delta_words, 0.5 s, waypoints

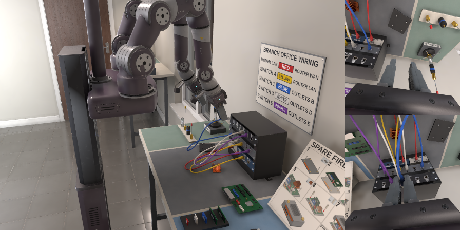R 213 474 1139, 38 92 9, -25 1 97, 12. L 141 477 1353, 45 88 12, -25 0 97, 32. Base. Camera 735, -1 38 93, 100 2 0

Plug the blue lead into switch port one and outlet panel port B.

R right 9 down 25 away 48 tipaway 1 ccw 1 tipright 2 close 12 L left 49 up 20 away 69 tipright 1 B500500500
